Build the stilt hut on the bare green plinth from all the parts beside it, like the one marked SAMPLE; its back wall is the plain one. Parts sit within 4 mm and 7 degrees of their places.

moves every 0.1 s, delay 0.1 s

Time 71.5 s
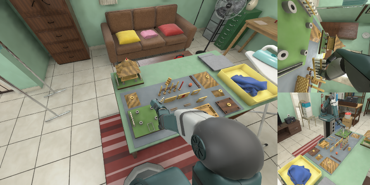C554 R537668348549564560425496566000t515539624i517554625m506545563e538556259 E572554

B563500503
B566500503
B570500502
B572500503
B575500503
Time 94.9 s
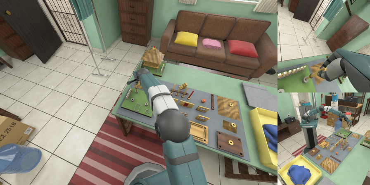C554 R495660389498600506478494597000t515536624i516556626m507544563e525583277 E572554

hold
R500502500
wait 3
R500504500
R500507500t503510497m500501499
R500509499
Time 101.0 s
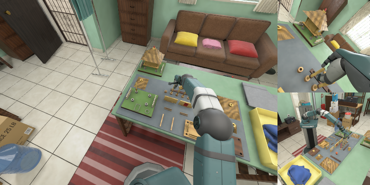C554 R573670389501600506518494598015t515526625i515568626m506544574e556585278 E572554

Ri501493500
Rt500505500i501493500
Rt500505500i501493500
Rt500505500i501493500
Rt500505500i501493500
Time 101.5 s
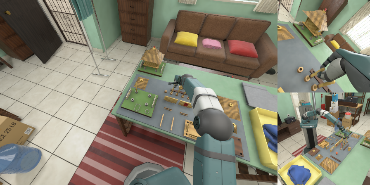C554 R573670389501600506518494598001t516534625i516558626m506544574e556584278 E572554

Rt500503499i500495498
Rt500507497i501492496m500500498
Rt501512495i502490495m500500497
Rm500500497
Rm500500497
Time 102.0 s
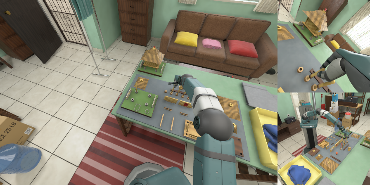C554 R573670389501600505518494598000t515535624i517555626m506544572e556584278 E572554

Rt501510497m500500497
hold
Ri501489496m500500497
R500498500
R500492500t502510497m500500497
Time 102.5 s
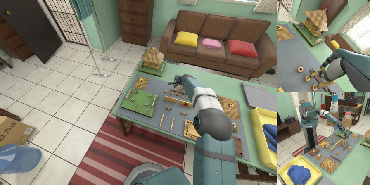C554 R573670389501600505518494598000t515536624i517556625m506544568e556584278 E572554

R498483499
R495475498500499500500m500500497
R485474496500498500500
R471482494500496500500
R458489491500494500500m500501498
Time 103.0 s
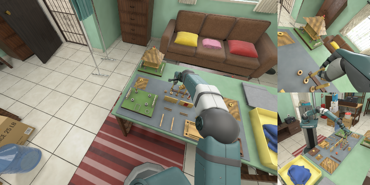C554 R569660388501600506516494599000t515536624i517556625m506544564e555579276 E572554

R449493489500492500500
R445493488500492500500
R443494488499491500500
R443494488499491500500
R445495488500491500500
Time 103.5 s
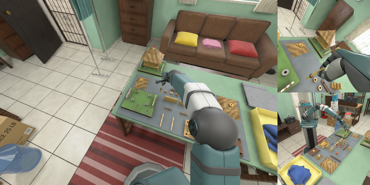C554 R543656383500600506502494600000t515536624i517556625m506545562e545570271 E572554

R452497490500493500500
R463502492500495500500
R476507496500497500500
R488511498
R496511499
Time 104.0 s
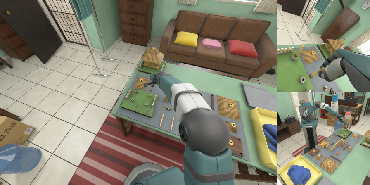C554 R524656379500600506492494599000t515536624i517556625m506545562e537566269 E572554

R499507499499500500500
hold
R499501500500500500500
hold
Rt503510497
hold
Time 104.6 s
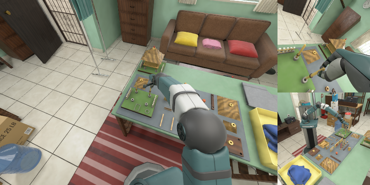C554 R523658379500600505491495599000t515536624i517556625m506545562e536568269 E572554

hold
R500502499
R500503499500499499500
R500503499
R500503500500499499500
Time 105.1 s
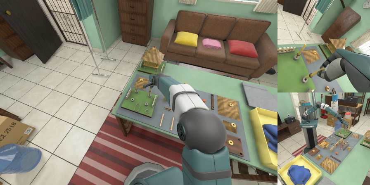C554 R523659378500600505491495599000t516536624i517556625m506545562e536568269 E572554

R500504499500499499500
R500505499
R500505500
R500505500
R500504500
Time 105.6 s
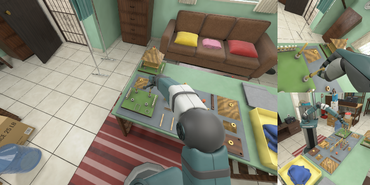C554 R523660378501600505489495599000t516536624i517556625m506545562e536568270 E572554

hold
R500504500
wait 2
R500501499
R500499499
R500498500
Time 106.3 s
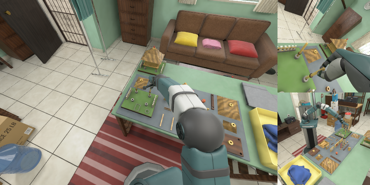C554 R523660378501600505489495599000t516536624i517556625m506545562e536568270 E572554

R500496500
R500497500
R500499500
hold
hold
hold
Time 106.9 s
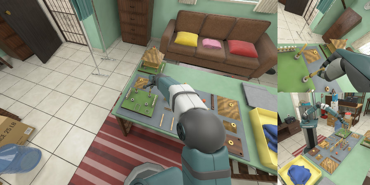C554 R523659378501600505489495599000t517536624i517556625m506545562e536568270 E572554

hold
R501502500
R501503500499499499500
R501504501
R500505501
R500505500
R500504499
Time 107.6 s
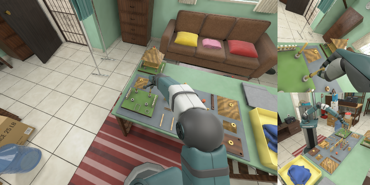C554 R524661379502600504489496599000t517536624i517556625m506545562e536569270 E572554

R500504499
hold
hold
hold
R500504500
R500507500
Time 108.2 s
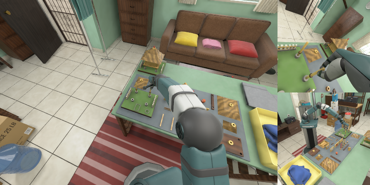C554 R524661378502600505489496599000t517536624i517556625m506545562e536569271 E572554

R500509500
R500509500t500510497
R500508500
R500506500t501508498i501492498
Rt501503499i500497499
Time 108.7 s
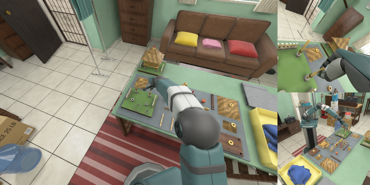C554 R524665379502600504489496599000t516536624i517556625m506545562e536571272 E572554

Rt501499500i500501500
Rt501497500i500503500
Rt501495500i500505500
Rt500491500i499510499m500499505
Rt499495500m500499504
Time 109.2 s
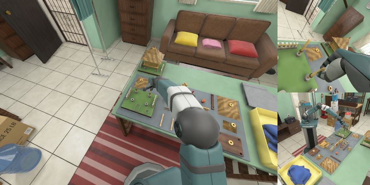C554 R524666379502600504489496599004t517533624i517559626m506545562e536571272 E572554

Ri499505500m500499507
R501500500t499500500m500500503
R501495500m500500502
R501488499t499498500i499501500m500500502
R505478500500501500500i500501500
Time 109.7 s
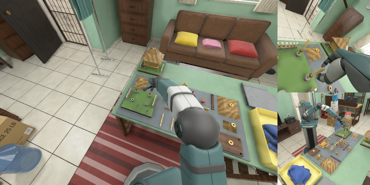C554 R524665379502600504489496599013t516527624i515567625m507544569e536571272 E572554

R512471501500502500500t500499500i500501500m500500502
R525476502500504500500m500500502
R537485504500506500500m500500502
R548496505500508501500m500500502
R554501506501510501500m500500502
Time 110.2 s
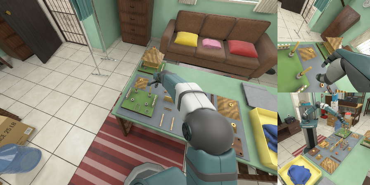C554 R533654379502600504494496600015t515526624i515568626m507543572e540566269 E572554

R557505505501510501500
R558505505501510500500
R558506505500509500500
R558505505500509500500
R556505505501509500500
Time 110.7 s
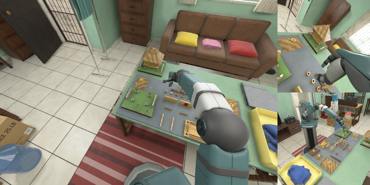C554 R561655382501600505511495599015t515526624i515568626m507543574e551570271 E572554

R552505505501509500500
R541509503501507500500
R528513502500504500500
R515515501500502500500
R507514500
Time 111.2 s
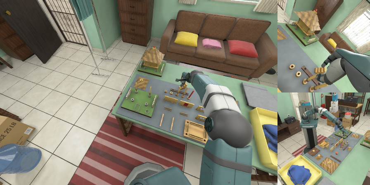C554 R584659385501600505524495597015t515526624i515568626m507543574e560578274 E572554

R502509500
hold
R500502499
hold
R500501500
